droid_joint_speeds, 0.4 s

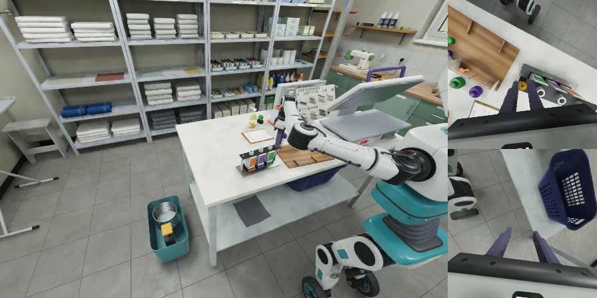R joints -43 18 23 130 -145 71 -72, 258 -360 728, 36 7 -93, 86 -41 31, 60. L joints 103 56 -101 81 -83 90 -114, 517 381 984, 0 0 -100, -66 75 0, 23. Torso joints 377. Base. Camera -244 915 1610, 76 -21 -61, -25 -97 3

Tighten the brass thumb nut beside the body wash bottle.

[0.00, 0.00, 0.00, 0.00, 0.00, 0.00, 0.00, 0.53, -0.01, 0.00, 0.01, 0.00, 0.00, 0.01, -0.76, 0.84, 0.000, 0.000, 0.000, 0.000]
